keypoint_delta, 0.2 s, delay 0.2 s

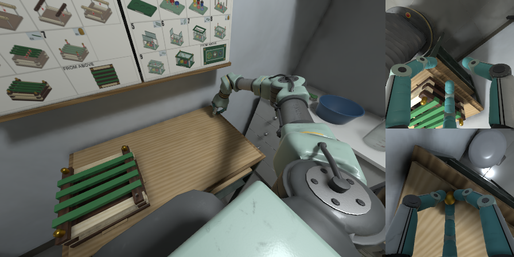R 147 556 685, -13 96 24, 47 27 -84, 15, tips 0 -16 146, 15 8 146, -12 7 147. L -487 419 -81, 0 100 0, -95 0 -30, 49, tips 0 33 147, 28 -17 146, -28 -16 147. Base. Head -34 46. Camera 716, 0 72 70, 100 0 0

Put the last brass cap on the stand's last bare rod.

R497481494506503488492495513t500512494i483491491m516490490 L500500500505500501496500498t500501500i500500501m500500500 B500500500 E500500
